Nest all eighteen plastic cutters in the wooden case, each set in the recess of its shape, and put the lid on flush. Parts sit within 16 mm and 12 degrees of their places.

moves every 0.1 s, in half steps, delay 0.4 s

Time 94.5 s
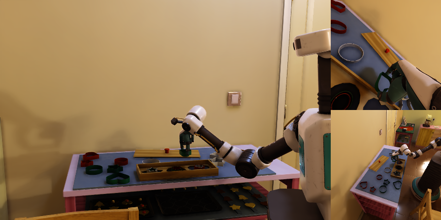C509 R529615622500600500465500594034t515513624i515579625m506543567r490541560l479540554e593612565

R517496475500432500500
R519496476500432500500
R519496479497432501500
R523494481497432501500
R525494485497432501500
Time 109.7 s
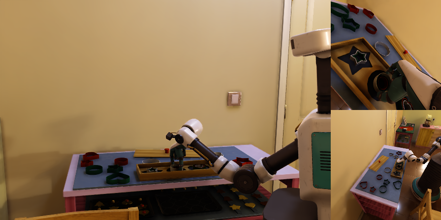C509 R518627599500600499455500589036t515512625i515581625m506544566r490542559l478541553e584616534

Rt500504499i500497500
R501494498t500501500i500499500
R501492498t500498500i500501500
R501486498t500496500i500503500
R501470498t500494500i500507500m500500501r500500501l500500501
R503450499502502501500t500489500i500512500m500499504r500500502
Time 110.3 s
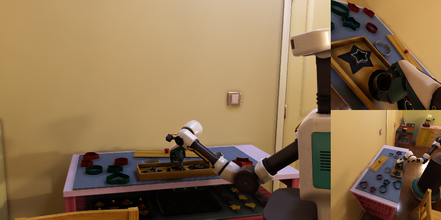C509 R518628599500600499455500589036t515512625i515581625m506544566r490542559l478541553e585617533

R510438506502506501500m500500505r500501503l500500503
R520436517500514500500m500500505r500501503l500500502
R545450543501528498500i500501500m500500504r500500502l501498503
R565470566501538498500r500500502l501498503
R578488581500546500500l501499503
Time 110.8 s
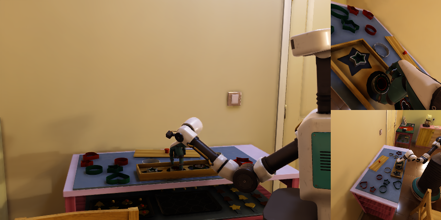C509 R518625599500600500455500589044t515507625i515587625m506544567r490541560l478541554e583615534

R581492583500548500500m500500501r500500501
R581494583500548500500r500499501
R581494583500548500500
R579496582500548500500r500499501
R581496583501548498500
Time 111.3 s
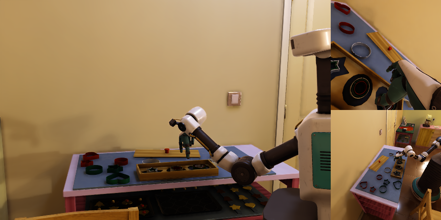C509 R529614611500600500478500598055t515499625i515594625m506544574r490542564l479539559e585611544

R580496580501546498500r500499501
R579494582503546499500
R579496582502546501500
R579496582502546501500
R578506576500546500500
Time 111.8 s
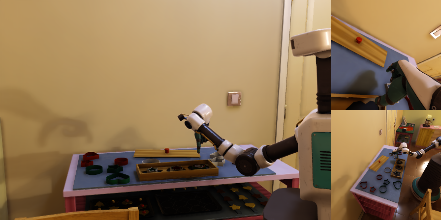C509 R549614633500600500519500598055t515499625i515594625m506544574r490541565l479539560e592606558

R569518568501542498500
R546534544501530498500
R523540520
R508528502502504501500
hold
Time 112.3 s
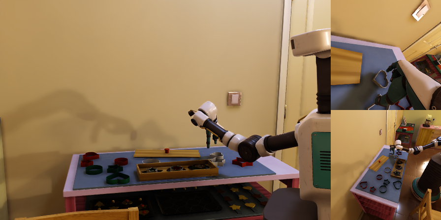C509 R567614652499600500552500585055t515499625i515594625m506544574r490540566l479539560e597595570

R500496496
hold
hold
hold
hold
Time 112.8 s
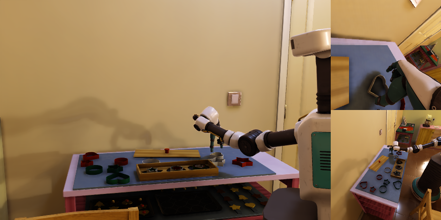C509 R575622660500600500567500575055t515499625i515594625m506544574r490540566l479539560e598591572

hold
R500494496
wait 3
R502502497
R502510497499500497500
R503524495
R502530497
R502530497
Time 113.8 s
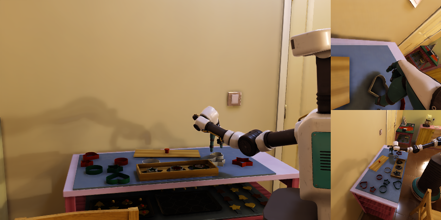C509 R574622660500600500567500575055t515499625i515594625m506544574r490540566l479539560e598591572

R502520497
R503510495
hold
hold
hold
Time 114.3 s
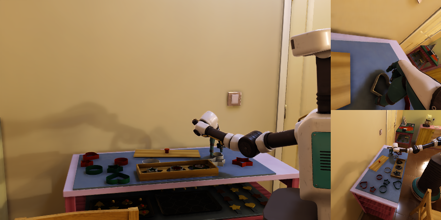C509 R575629660501600500567499575055t515499625i515594625m506544574r490540566l479539560e598592571

Rt500511500i500488500
hold
Rt500511500i500495500
Rt500499500i500499500
Rt500502500i501494500m500500499r500500499l500500499
Rt500502500i501491500m500500497r500500497l500500497
R500484496t500505500i500493500
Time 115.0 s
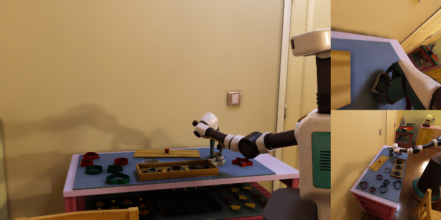C509 R575630660501600500567499575043t515506625i515585625m506544574r490540566l479539560e598593571

R500464496t500507500m500500497r500500497l501500497
R500444493502498501500m500500497r500500497
R499434490502494501500m500500497l500501498
R491440476500482500500m500500497r500501498l500501498
R481454458500464500500
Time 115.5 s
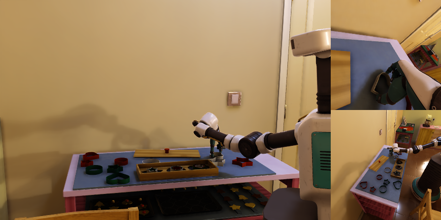C509 R575629660501600500567500575043t515506625i515583625m506544572r490540564l479539557e598593571

R471470443500448500500
R464482432500440500500t500506500m500500499r500501499
R460490425500436500500
R458496422500434500500
R457496423499434502500
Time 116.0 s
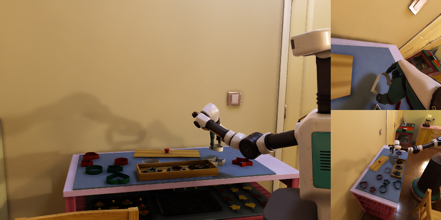C509 R573617656500600501557499582043t515506625i515584625m506544567r490541560l479540554e600596571

R457496423497434501500
R457496423498434499500
R457496423500434500500
R457496423499434502500
R457496423499432502500
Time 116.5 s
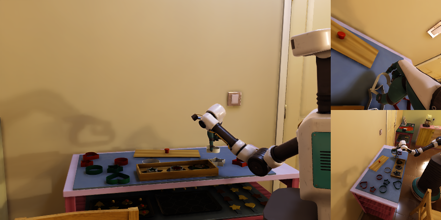C509 R563615639500600501506499600043t515506625i515584625m506544567r490541559l479540554e607611565

R457498423500432500500
R457506423500434500500
R460514430499438502500
R472528449497454501500
R485536470497472501500
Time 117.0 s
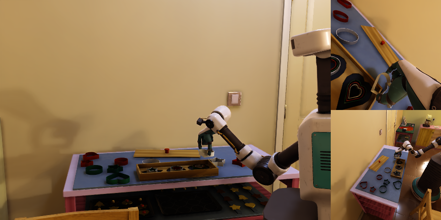C509 R552615621500600501452499588043t515506625i515584625m506544566r490541559l479540554e611618560

R495526488500488500500
R499510497500496500500
hold
hold
hold
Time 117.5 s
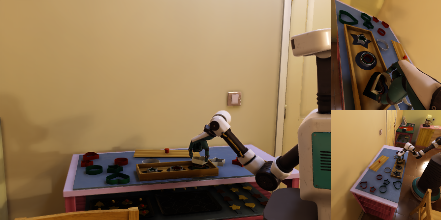C509 R544619607500600500419500559043t515506625i515584625m506544566r490541559l479540554e613622556

hold
R499498497500498500500
R499502497500496500500
R501506498
R501508498
R501510498
R499510497
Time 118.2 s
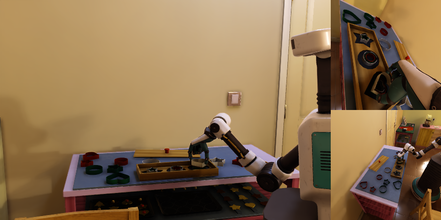C509 R544622606500600500417500556043t515506625i515584625m506544566r490541559l479540554e614623556

R502510497
R499508497
R501508498
R499508497
R502510497
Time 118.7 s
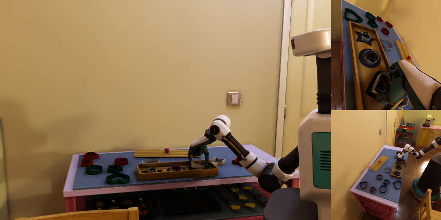C509 R544625607500600500416500555043t515506625i515584625m506544566r490541559l479540554e615624555

hold
hold
hold
Rt500504500i501497500
R499494497t500501500i500499500
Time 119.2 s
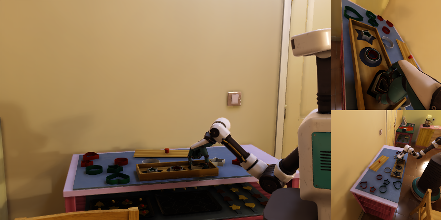C509 R544628606500600500416500555043t515506625i515584625m506544566r490541559l479540554e616625554

R499492497t500498500i500502500
R499488497t500496500i500504500
R501470498t500493500i500509500m500500501r500500501l500500501
R500450500t500495500m500500504r500500502l500500502
R498436508502504501500t500498500i500504500m500500506
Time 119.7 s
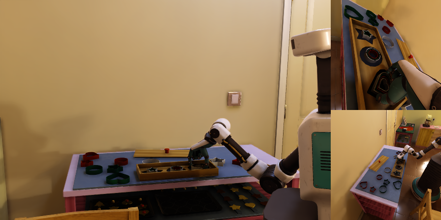C509 R544628606500600500416500555044t515506624i515585625m506544566r490541559l479540554e617625554

R493436524502510501500m500500505r500500502l500500502
R481450556500518500500m500500503r500500502
R471470585500526500500m500500502l500500502
R466486601500530500500r500500502
R466492601502530501500
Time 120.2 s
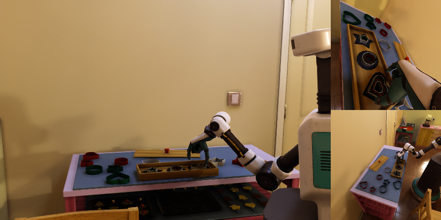C509 R543621607500600500417500555054t515500625i515593625m506544570r490541561l478540556e613622557

R473494584502524501500r500500502l500500501
R479496562503518499500
R490496533503510499500r500499501l500499501
hold
Rr500499501l501499501
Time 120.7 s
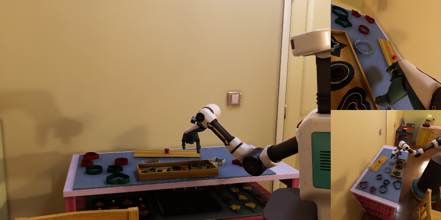C509 R536614629500600499431500573054t515500625i515593625m506544574r490541564l478540558e601609562

hold
hold
hold
R501496498
R500498500
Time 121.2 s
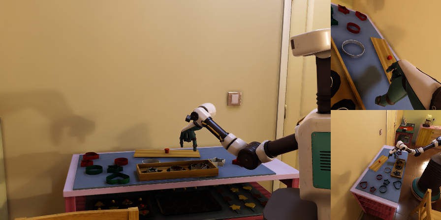C509 R534614636500600500436500577054t515500625i515593625m506544574r490540566l479539560e596603564

hold
R501496498
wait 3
B502499502
B507496508
B514492516
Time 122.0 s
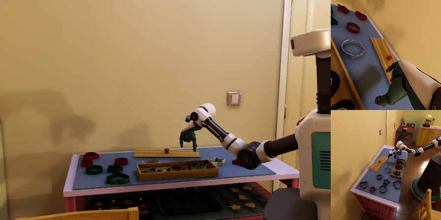C509 R534614636500600500436500577054t515500625i515593625m506544574r490540566l479539560e596602564

B521488525
B528485533
B535482540
B540479546
B544477550
B546476553
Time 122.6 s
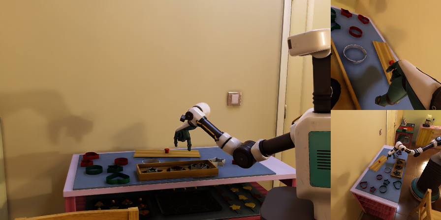C509 R524614637500600500433499574054t515500625i515593625m506544574r490540566l479539560e589602568

B547476554
B547476555
B546476554
B544477551
B540479545
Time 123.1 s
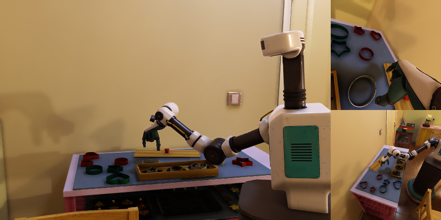C509 R482614637500600500421500562054t515500625i515593625m506544574r490540566l479539560e558602579

B536482541
B530485535
B522488527
B515491518
B508495509
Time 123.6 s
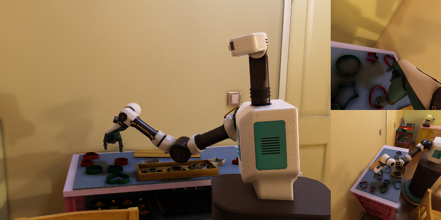C509 R436614628500600500411500546054t515500625i515593625m506544574r490540566l479539560e521603585

hold
hold
hold
hold
hold
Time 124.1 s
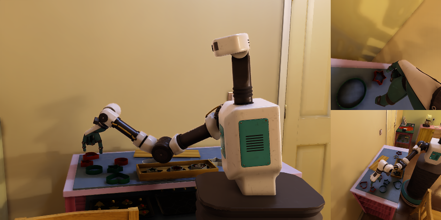C509 R416614621500600500407500538054t515500625i515593625m506544574r490540566l479539560e504603586

hold
hold
hold
hold
R500496500500502500500i500499500
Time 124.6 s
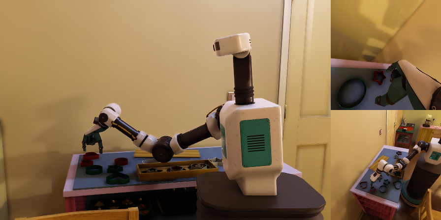C509 R415614621500600500407500538054t515500625i515593625m506544574r490540566l479539560e504602586

R488498509500512500500t500511500i500488500
R474502520500526500500
R466516526500540500500t500511500i500491500
R465530528500546500500t500503500
R477538519502532501500t500503500
R490536508502514501500i500496500r500500499l500500499
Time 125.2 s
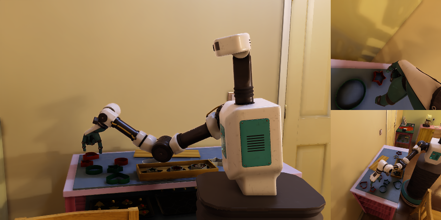C509 R415614622500600500408500540049t515502625i515590626m506544574r490540566l479539560e503601586

R501524503i500499500r499500500l500500499
Rt500503500i500496500r500500499
Rt500500499i500501500r500500501l500500501
Rt500499500
Rt500499500
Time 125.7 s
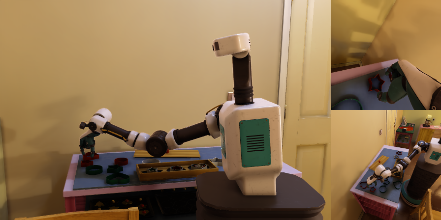C509 R408622627500600500422500563034t515513625i515580626m506544574r490540566l479539560e498595581

Ri500501500
R504496498
Rr500500499
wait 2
R503502499
R503510499
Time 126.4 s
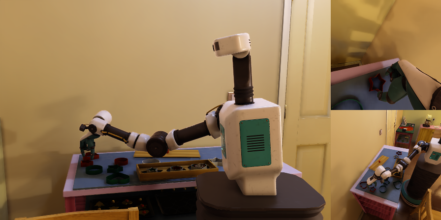C509 R408623627500600500422500563033t515513624i515580626m506544574r490540567l479539560e498595581

R503518499
R502522497
R502520497
R504518498
hold
hold
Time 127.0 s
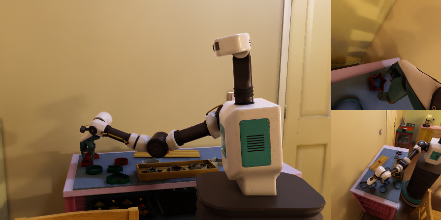C509 R408626627500600500422500563033t515513624i515580626m506544574r490540566l479539560e499596581

hold
Rt500506500i500494500
Rt500512500i500488500
Rt500503500i500498500
R502496497t500506499i500494499m500500498r500500498l500500498
R502492497t500505499i501494499m500500497r500500497l501500497
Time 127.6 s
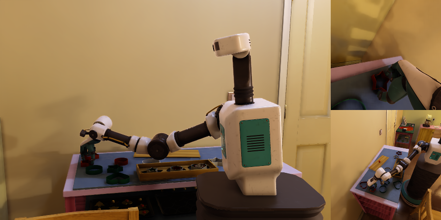C509 R408630627500600500422500563033t515513624i515580626m506544574r490540566l479539560e500598581

R502474497t500506499m500500497r500500497
R504454498m500500497r500500497l501500497
R507438500500498500500t500506499i500494499m500500497r500500497
R515436497498494499500m500500497l500500498
R532444498498482499500m500500497r500501498l500501498
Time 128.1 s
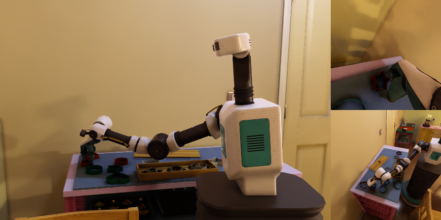C509 R408630627500600500422500563022t515521624i515572625m506544573r490540565l478539559e500598581

R549460496500470500500
R559478495500466500500
R557486494500468500500
R538494495500480500500
hold
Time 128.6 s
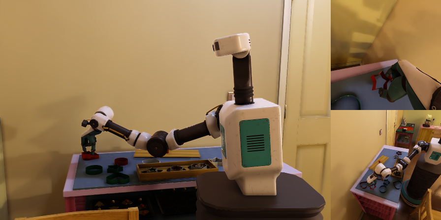C509 R409619627500600500421500561021t515522624i515572625m506544568r490540560l479539555e499596583

hold
hold
hold
B499503499
B494511495
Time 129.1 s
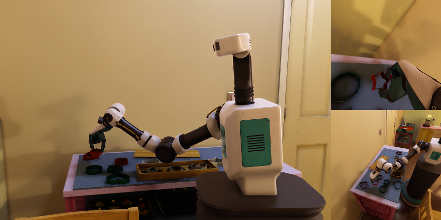C509 R420615627500600500409500541021t515522624i515572625m506544566r491541559l479540554e508604591

B488522490
B482534486
B478543482
B474549479
R502496497 B474550478
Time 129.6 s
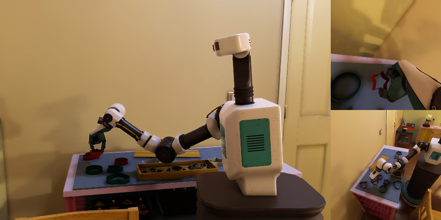C509 R421616627500600499409501542021t515522624i515572625m506544566r491541559l479540554e509604589

B475548479
B477543481
B480537484
B486527489
B493514494
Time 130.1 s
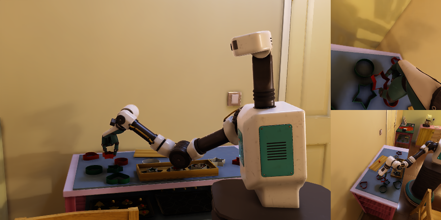C509 R441614612500600500412500548021t515522624i515572625m506544566r491541559l479540554e525604571

hold
hold
hold
hold
hold
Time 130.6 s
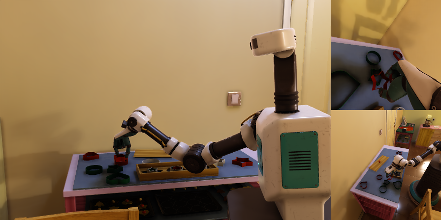C509 R455614602500600500415500552021t515522624i515572625m506544566r491541559l479540554e537604557

hold
hold
hold
hold
hold
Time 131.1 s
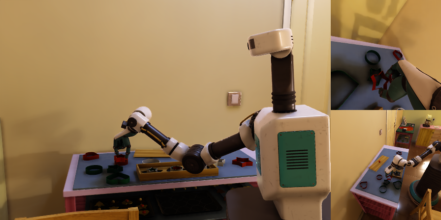C509 R454615603500600500415500552021t515522624i515572625m506544566r491541559l479540554e537604557

hold
R523496493500498500500
R547496488
R576496485500496500500
R593496481500494500500
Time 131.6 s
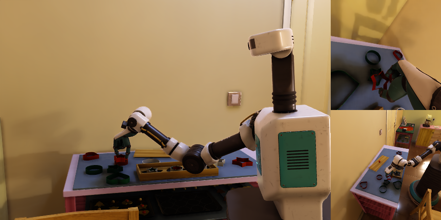C509 R454615603500600500415500552021t515522624i515572625m506544566r491541559l479540554e537604557

R606496479500492500500
R608498475500492500500
R602504477500492500500
R592512478498492499500
R566524483498494499500
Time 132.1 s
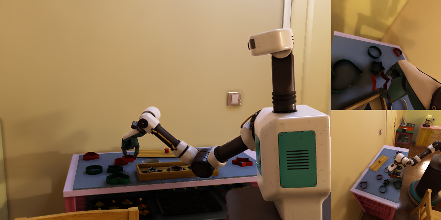C509 R467615601500600500413500550021t515522624i515572625m506544566r491541559l479540554e549611563

R538536487
R514530492498498499500
R505514496
R501500498
hold
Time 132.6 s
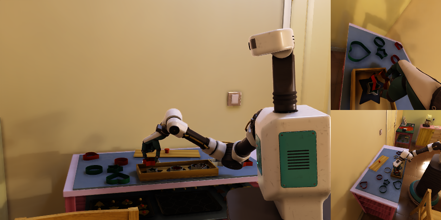C509 R490618596500600501410499545021t515522624i515572625m506544566r491541559l479540554e583608583

hold
hold
hold
R498496499
hold
hold
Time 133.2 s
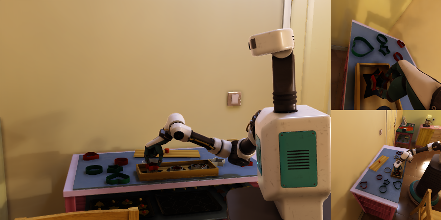C509 R491622595500600500410500544021t515522624i515572625m506544566r491541559l479540554e588606584

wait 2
R502498497
R500502496
R500506496
R499508497
R501508498
R501508498
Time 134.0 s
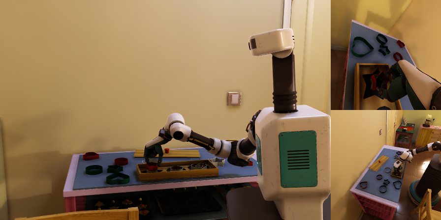C509 R491622596500600500410500544021t515522624i515572625m506544566r491541559l479540554e587607584

R501508498
R501508498
R501508498
R502510497
R502510497
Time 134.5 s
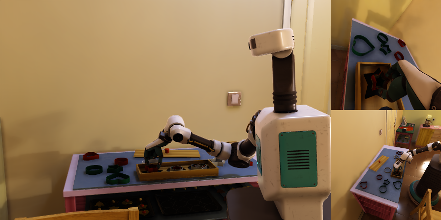C509 R491625595500600500410500544021t515522624i515572625m506544566r491541559l479540554e587608583

R502508497
R499502497
hold
hold
R501498498
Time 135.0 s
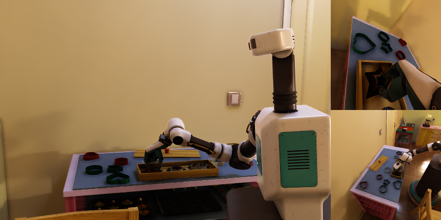C509 R491628595500600500410500544021t515522624i515572625m506544566r491541559l479540554e588610582

Rt501505499i501495499r499501499
R501496498t500502500i500498500r500501500
Rt500499500i500501500r500499500
R501494498t500497500i500503500r500499500
R501490498t500495500i500505500
R501474498t500489500i500511500m500500503r500500502l500500502
R499454497t500491500m500500505l500499504
R494440499500502500500m500500506
